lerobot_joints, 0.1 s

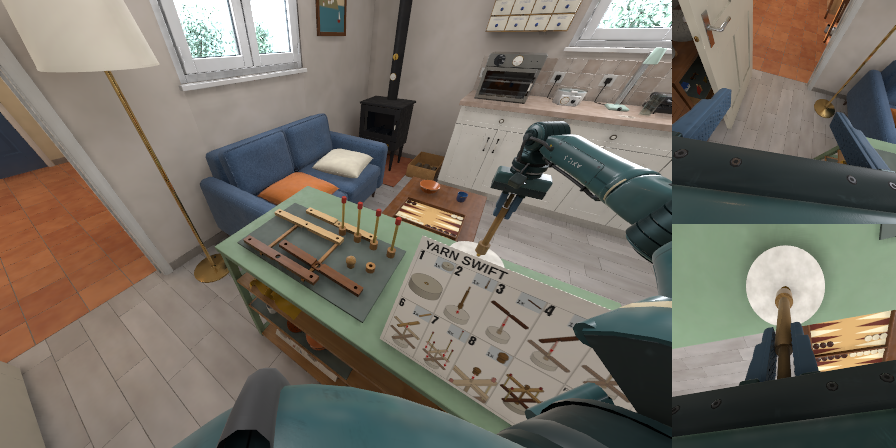R joints 76 67 -67 53 -101 95 -146, 468 -606 243, -2 -1 -100, 75 66 -2, 17. L joints 57 127 -9 141 -93 86 73, 280 443 555, 64 59 -50, 68 -73 0, 110. Torso joints 435. Base. Head -16 40. Camera 111 -23 623, 74 -21 -64, -27 -96 0
{"right_j1.pos": 75.7, "right_j2.pos": 66.7, "right_j3.pos": -67.2, "right_j4.pos": 53.0, "right_j5.pos": -101.3, "right_j6.pos": 94.9, "right_j7.pos": -146.4, "right_grip.pos": 15, "left_j1.pos": 57.1, "left_j2.pos": 127.3, "left_j3.pos": -9.1, "left_j4.pos": 141.4, "left_j5.pos": -93.3, "left_j6.pos": 86.2, "left_j7.pos": 73.0, "left_grip.pos": 100, "t1.pos": 435.0, "forward.pos": 0.0, "left.pos": 0.0, "turn_left.pos": 0.0, "pan.pos": -15.6, "tilt.pos": 40.0}

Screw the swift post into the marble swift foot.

{"right_j1.pos": 75.3, "right_j2.pos": 66.3, "right_j3.pos": -67.1, "right_j4.pos": 52.3, "right_j5.pos": -100.9, "right_j6.pos": 94.5, "right_j7.pos": -146.8, "right_grip.pos": 0, "left_j1.pos": 57.1, "left_j2.pos": 127.3, "left_j3.pos": -9.1, "left_j4.pos": 141.4, "left_j5.pos": -93.3, "left_j6.pos": 86.1, "left_j7.pos": 73.0, "left_grip.pos": 100, "t1.pos": 435.1, "forward.pos": 0.0, "left.pos": 0.0, "turn_left.pos": 0.0, "pan.pos": -15.5, "tilt.pos": 40.0}
